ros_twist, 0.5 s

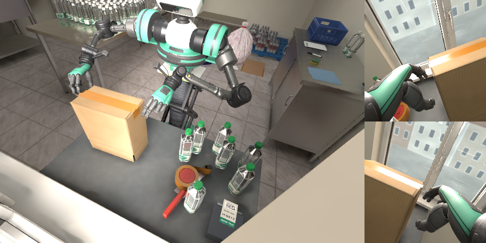R 539 -249 272, 40 36 -84, 88 8 46, 60, tips 15 9 124, 24 84 126, 6 84 125, -10 40 66, -22 39 60. L 504 75 268, 41 -30 -86, -91 -16 -38, 60, tips 15 -9 124, 24 -85 126, 6 -85 125, -10 -41 66, -22 -39 60. Base. Camera 969 400 792, -66 -23 -72, -41 91 8

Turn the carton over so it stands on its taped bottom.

right_twist: {linear: {x: 0.016, y: 0.039, z: 0.006}, angular: {x: 0.01, y: 0.06, z: 0.00}}
right_gripper: {position: 0.060}
right_thumb: {thumb_x: 0.000, thumb_y: 0.000, thumb_z: 0.000}
right_index: {index_x: 0.000, index_y: 0.000, index_z: 0.000}
right_middle: {middle_x: 0.000, middle_y: 0.000, middle_z: 0.000}
right_ring: {ring_x: 0.000, ring_y: 0.000, ring_z: 0.000}
right_little: {little_x: 0.000, little_y: 0.000, little_z: 0.000}
left_twist: {linear: {x: 0.022, y: -0.036, z: 0.004}, angular: {x: -0.01, y: 0.05, z: 0.00}}
left_gripper: {position: 0.061}
left_thumb: {thumb_x: 0.000, thumb_y: 0.000, thumb_z: 0.000}
left_index: {index_x: 0.000, index_y: 0.000, index_z: 0.000}
left_middle: {middle_x: 0.000, middle_y: 0.000, middle_z: 0.000}
left_ring: {ring_x: 0.000, ring_y: 0.000, ring_z: 0.000}
left_little: {little_x: 0.000, little_y: 0.000, little_z: 0.000}
cmd_vel: {linear: {x: 0.000, y: 0.000}, angular: {z: 0.000}}
